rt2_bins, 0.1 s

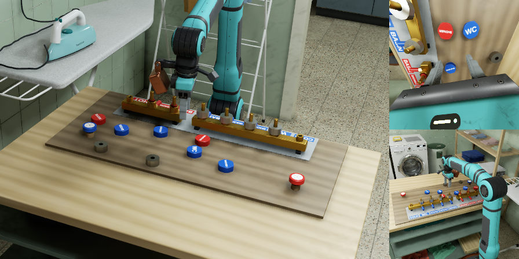R 679 159 125, -1 0 -100, 93 37 -1, 56. Base. Camera 2171 1005 1004, -77 -42 -48, -50 86 6

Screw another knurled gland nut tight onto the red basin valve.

0 145 127 123 128 128 166 125 128 128 128
